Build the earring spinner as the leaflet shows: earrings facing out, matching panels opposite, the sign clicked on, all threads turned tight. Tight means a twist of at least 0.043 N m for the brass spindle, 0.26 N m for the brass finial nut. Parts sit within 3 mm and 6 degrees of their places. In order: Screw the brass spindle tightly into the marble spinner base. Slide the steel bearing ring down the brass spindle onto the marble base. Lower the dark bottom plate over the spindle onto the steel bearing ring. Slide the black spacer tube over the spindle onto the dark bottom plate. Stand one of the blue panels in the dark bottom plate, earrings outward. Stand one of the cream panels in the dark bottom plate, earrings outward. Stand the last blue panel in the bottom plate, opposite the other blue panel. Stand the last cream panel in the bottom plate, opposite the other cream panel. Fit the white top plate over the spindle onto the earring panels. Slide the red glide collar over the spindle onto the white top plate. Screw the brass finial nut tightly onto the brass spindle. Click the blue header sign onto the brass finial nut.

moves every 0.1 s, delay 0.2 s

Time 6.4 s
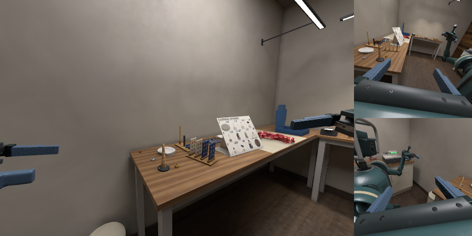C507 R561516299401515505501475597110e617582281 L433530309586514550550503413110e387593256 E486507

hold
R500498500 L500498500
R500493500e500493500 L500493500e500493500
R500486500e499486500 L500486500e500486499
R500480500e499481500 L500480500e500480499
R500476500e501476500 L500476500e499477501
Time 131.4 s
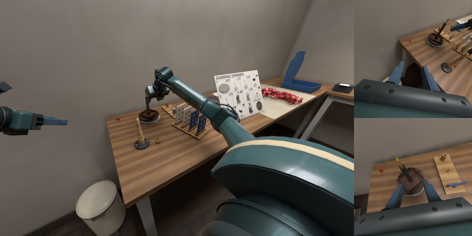C531 R467568411462573557584501555055e543562347 L389562344521556580597499475045e402568240 E455531

R543497478503496502500
R542499478503496502500
R541499479503496502500
R538499479502496502500
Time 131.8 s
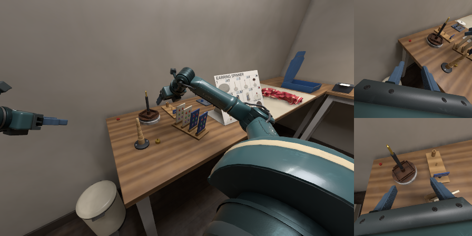C531 R486565401456568558581501559086e568559340 L389562344521556580597499475045e402568240 E455531

R537499479502496502500
R539500479502496502500e534436451
R542499478502496502500e527452448
R543499478503496502500e523466447
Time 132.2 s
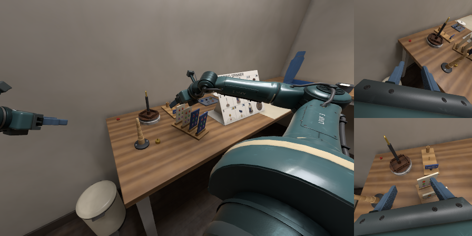C531 R502565392451565558577501564086e592535324 L389562344521556580597499475045e402568240 E455531

R543499478503496502500e520480448
R540498479503496502500e519494452
R535499482503497502500e517507459
R526500486502498501500e513513470
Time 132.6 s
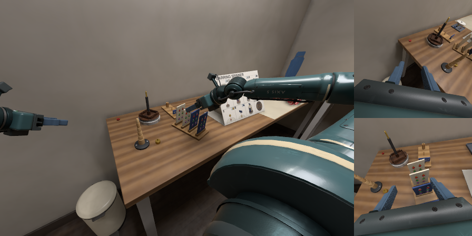C531 R521565382445560558573501568086e603519301 L389562344521556580597499475045e402568240 E455531

R517500491501498500500e509512480
R509500495
hold
hold
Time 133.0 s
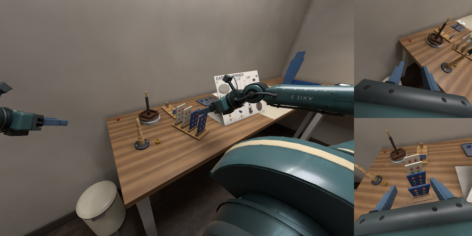C531 R532565376442557558571500570086e609523286 L389562344521556580597499475045e402568240 E455531

hold
hold
R501504502500499500500
R502509505
R502514508500498500500
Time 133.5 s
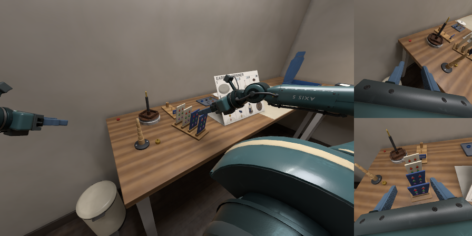C531 R532565376442557558571500571086e609523286 L389562344521556580597499475045e402568240 E455531

R501518509500498500500
R499518508
R498515505500499500500
R498510503
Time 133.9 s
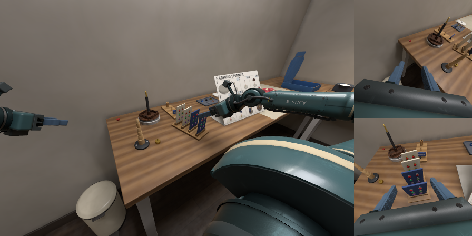C531 R532571380441557557569500572086e609527289 L389562344521556580597499475045e402568240 E455531

R499506501
R499504500
hold
hold
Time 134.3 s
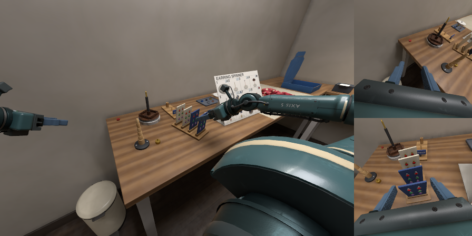C531 R532575381440557556568500573086e609528292 L389562344521556580597499475045e402568240 E455531

hold
R500500500500500500460
R500500500500500500460
R500500500500500500460
R500500500500500500460
R500500500500500500490
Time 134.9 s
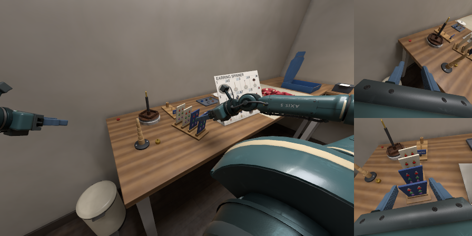C531 R532575381440557556568500573075e608528292 L389562344521556580597499475045e402568240 E455531

R500500500500500500490
R500498500500500500490
R501495500
R501489499
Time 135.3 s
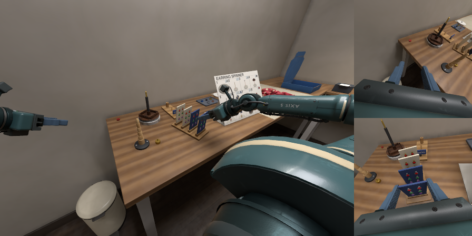C531 R532575381440557556568500573069e608528292 L389562344521556580597499475045e402568240 E455531

R501483499
R498479498
R493479496
R483483491500499500500
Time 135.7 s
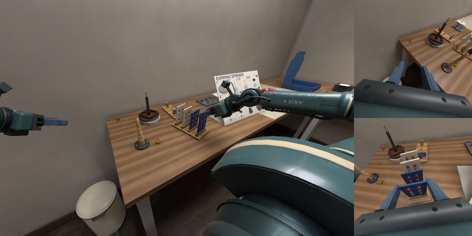C531 R532570381440557556568500573069e609527291 L389562344521556580597499475045e402568240 E455531

R471488486500497500500e496490506
R461493484500496500500e493489514
R455497485500496501500e489488522
R452499491500496501500e485494532
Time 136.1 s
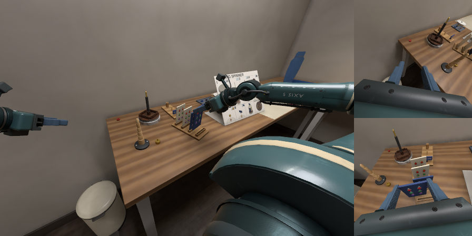C531 R522563376439558554566500575069e607523292 L389562344521556580597499475045e402568240 E455531

R451500502500496500500
R451500512500496500500
R452499520500496501500
R453499524500496501500
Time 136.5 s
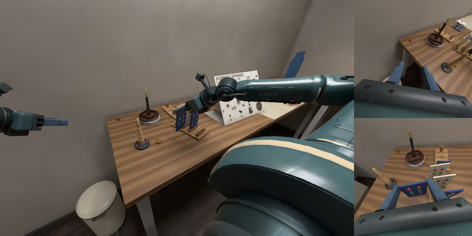C531 R501563374436558550562499579069e601521306 L389562344521556580597499475045e402568240 E455531

R453499525500496500500
R455499527501496500500
R459499530501496501500
R466500534500496500500
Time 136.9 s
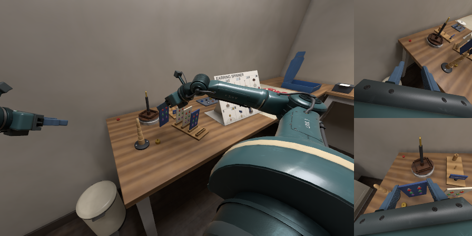C531 R480562385433558546556500583069e588543329 L389562344521556580597499475045e402568240 E455531

R474500540500496500500
R482499543501496500500
R489499543501496500500
R494499535501497500500
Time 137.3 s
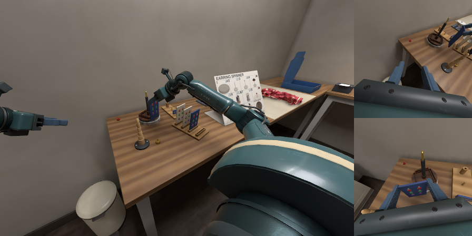C531 R467563401430558541551501586069e566561341 L389562344521556580597499475045e402568240 E455531

R497499524
R499499513501499500500
R500499505
hold
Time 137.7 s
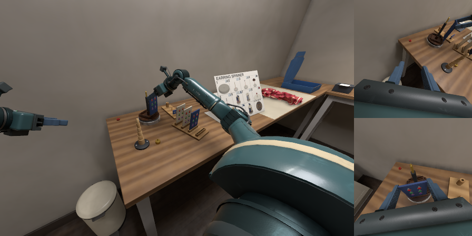C531 R464562414428558539548500588069e553563345 L389562344521556580597499475045e402568240 E455531

R500500500
hold
R500501500
R499502501
R499504501499501500500
R499506501
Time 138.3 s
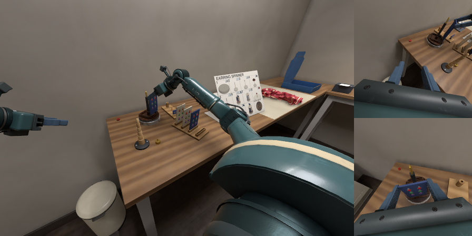C531 R464562415428558539547500588069e552562345 L389562344521556580597499475045e402568240 E455531

R499507501
R500507500
R500506500
R500506500
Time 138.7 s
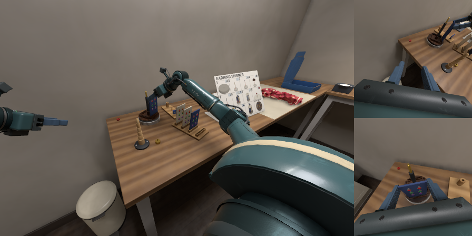C531 R464565415428558539548501588069e552563345 L389562344521556580597499475045e402568240 E455531

R500506500
R500505500
R500503500
R500501500
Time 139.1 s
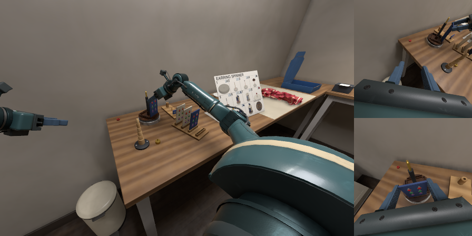C531 R464568415428558539548501588069e552564345 L389562344521556580597499475045e402568240 E455531

hold
hold
R500500500500498500500
R501500501500497500500
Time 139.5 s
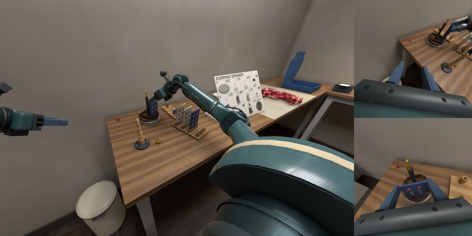C531 R464569415428558539548501588069e552565345 L389562344521556580597499475045e402568240 E455531

R501499502500495500500
R501499503500493500500
R501499503500491500500
R502500504500490500500
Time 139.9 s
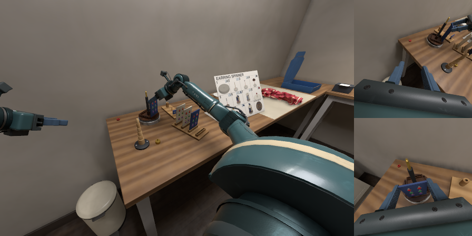C531 R464568416426558534543501590069e552564345 L389562344521556580597499475045e402568240 E455531

R502500504500490499500
R501500503500491499500
R500499502500494500500
R500499501500497500500
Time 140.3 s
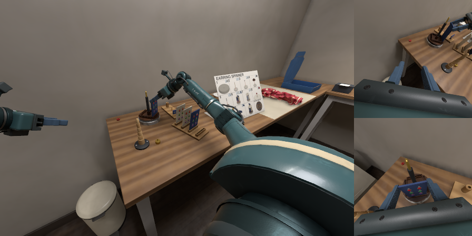C531 R465568417422558523529501596069e547563346 L389562344521556580597499475045e402568240 E455531

hold
hold
hold
R501501500500499500515
hold
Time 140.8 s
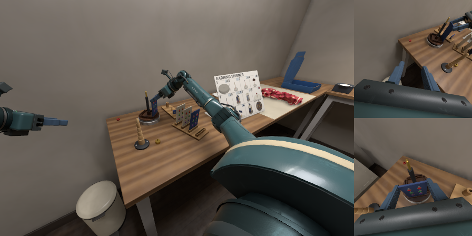C531 R465568418421558520525501597069e544562347 L389562344521556580597499475045e402568240 E455531

R500500500
hold
hold
hold
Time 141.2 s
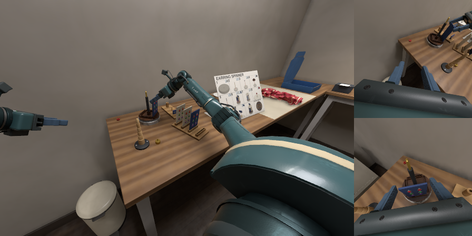C531 R465568418421558519524501597084e544562347 L389562344521556580597499475045e402568240 E455531

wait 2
R502498500
R506496499
R511492498
R517490496500501500503
R523489493500503500500
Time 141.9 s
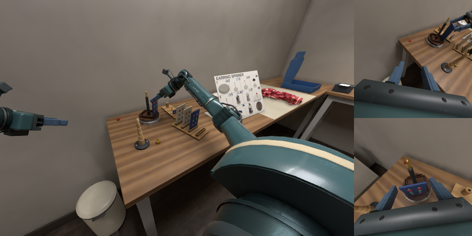C531 R467567417421558519524501597084e545562347 L389562344521556580597499475045e402568240 E455531

R529491490500506500500
R536494486500509501500
R541498483500512501500
R542501482500513500500
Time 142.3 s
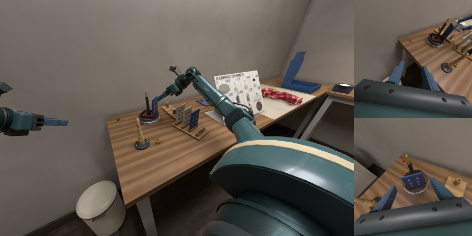C531 R478563414423558525530500595087e556561344 L389562344521556580597499475045e402568240 E455531

R540502481500513500500
R538502480500513501500e553431462
R538502480500513500500e539424459
R540502482500514500500e525438460
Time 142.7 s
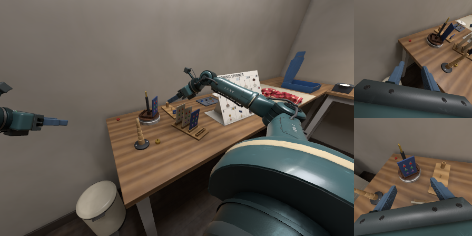C531 R495563406429558540549500587087e582551333 L389562344521556580597499475045e402568240 E455531

R539502484500513500500
R532502486500510500500
R521501490500507500500
R512500495500504500500
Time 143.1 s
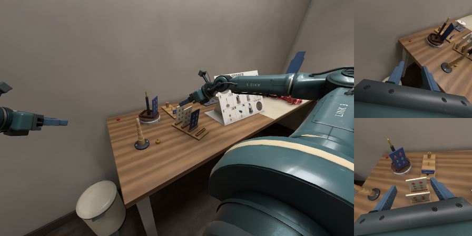C531 R513564397439557554566500575087e596520313 L389562344521556580597499475045e402568240 E455531

hold
R501500500
hold
hold
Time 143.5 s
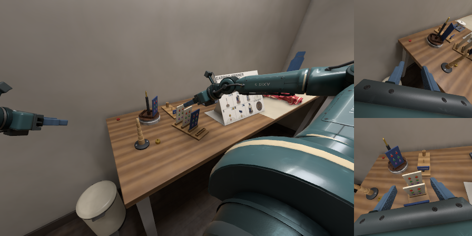C531 R516564396441557557569500572087e597517310 L389562344521556580597499475045e402568240 E455531

R498504501
R497509501
R495515502
R494518503500499500500
R495518504
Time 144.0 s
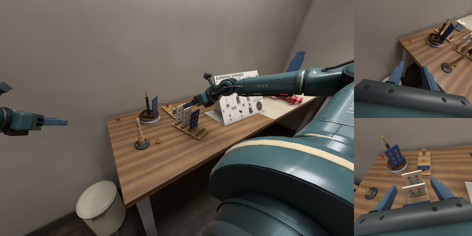C531 R515567396441557557569500572087e596517311 L389562344521556580597499475045e402568240 E455531

R496515503
R497510502
R499506501
R500503501
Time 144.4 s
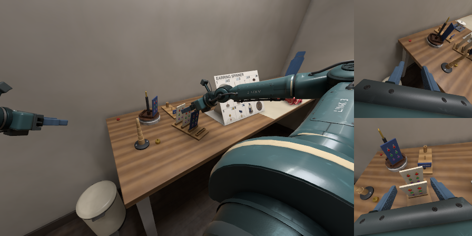C531 R513574398440557556568500573087e595519315 L389562344521556580597499475045e402568240 E455531

hold
hold
hold
R500500500500500500460
R500500500500500500460
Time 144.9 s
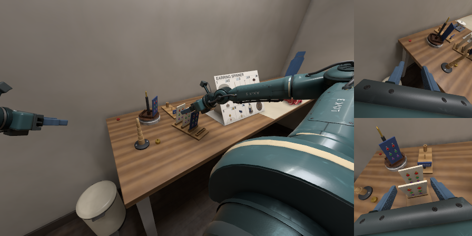C531 R513575398440557556568500573087e594519316 L389562344521556580597499475045e402568240 E455531

R500500500500500500460
R500500500500500500460
R500500500500500500490
R500500500500500500490
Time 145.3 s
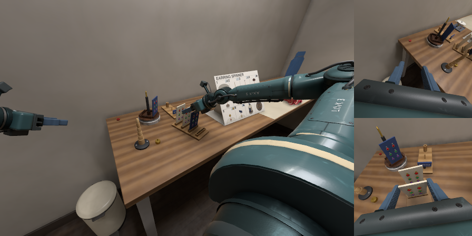C531 R513575398440557556568500573069e594519316 L389562344521556580597499475045e402568240 E455531

R500500500500500500490
Re505511500
Re508519500
R499500500e507519500
Re506519500
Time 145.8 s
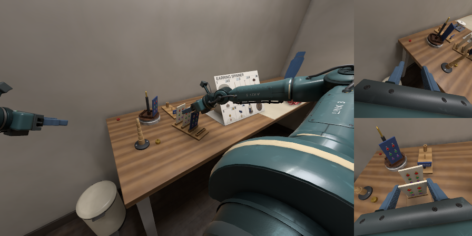C531 R513575398440557556568500573069e595521315 L389562344521556580597499475045e402568240 E455531

R499499500e505518500
Re504516500
Re503515500
Re503515500
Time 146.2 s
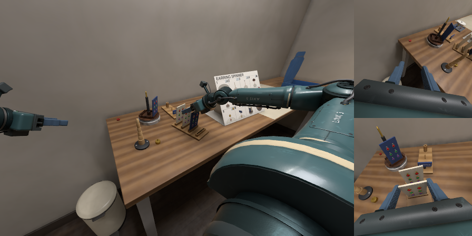C531 R513575398440558556568500573069e598529315 L389562344521556580597499475045e402568240 E455531

Re502513500
Re502513500
R499500500e502514500
Re501513501
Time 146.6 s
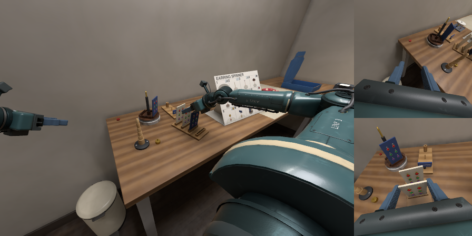C531 R513575398440558556569500573069e599535315 L389562344521556580597499475045e402568240 E455531

Re501511500
R500499500e501511500
Re501512500
Re500512500 Le500499500
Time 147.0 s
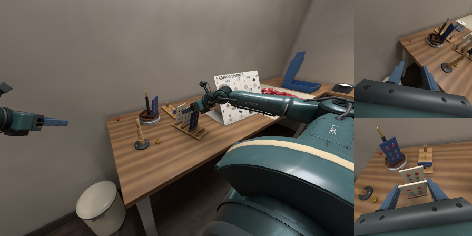C531 R513575398440558556569500573069e599541315 L389562344521556580597499475045e402568240 E455531

R500499501501500500500e500512500 Le500499499
Re499511500
Re499512500
R500499500500500500500
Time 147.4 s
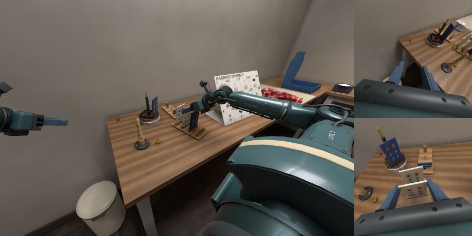C531 R513575398440557556569500573069e600546315 L389562344521556580597499475045e402568240 E455531

R500496500
R500491500e499502501
R501485499e499503501
R500480498e499502501
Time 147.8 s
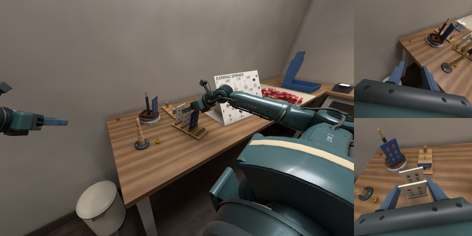C531 R513574398440557556568500573069e599549316 L389562344521556580597499475045e402568240 E455531

R497479495500502500500
R491481489500505500500
R484486482500509500500
R477492476500512500500
